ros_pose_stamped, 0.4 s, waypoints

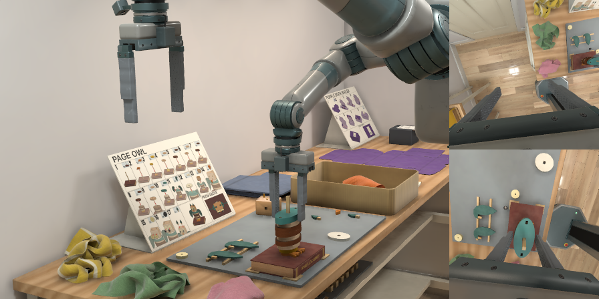R 507 -70 145, 0 0 -100, -100 -4 0, 61. L 519 430 483, 0 0 -100, 0 -100 0, 128. Base. Camera -331 1461 680, 55 -81 -20, -83 -55 -3
right_pose: {position: {x: 0.5071, y: -0.0696, z: 0.1448}, orientation: {x: 0.720, y: -0.694, z: -0.002, w: 0.001}}
right_gripper: {position: 0.0614}
left_pose: {position: {x: 0.5188, y: 0.4303, z: 0.4827}, orientation: {x: 1.000, y: 0.000, z: -0.001, w: 0.001}}
left_gripper: {position: 0.1280}
base: {forward: 0.0000, left: 0.0000, turn_left: 0.000}

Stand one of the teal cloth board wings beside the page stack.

right_pose: {position: {x: 0.5071, y: -0.0696, z: 0.1528}, orientation: {x: 0.721, y: -0.693, z: 0.001, w: -0.001}}
right_gripper: {position: 0.0660}
left_pose: {position: {x: 0.5188, y: 0.4299, z: 0.4832}, orientation: {x: 1.000, y: 0.000, z: 0.000, w: 0.000}}
base: {forward: 0.0000, left: 0.0001, turn_left: 0.000}
